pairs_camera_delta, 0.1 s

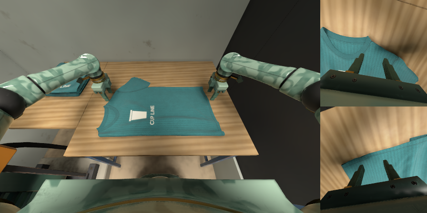R 305 -73 638, -1 57 82, -2 82 -57, 55. L -309 -67 638, 0 58 81, 0 -81 58, 55. Base. Head 0 55. Camera 564, 0 -57 -82

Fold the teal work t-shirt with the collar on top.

R: position x=+1 y=-5 z=+23 rotation rx=+0.6 ry=+0.2 rz=-0.1 | L: position x=+0 y=-3 z=+23 rotation rx=+0.5 ry=-0.3 rz=+0.2
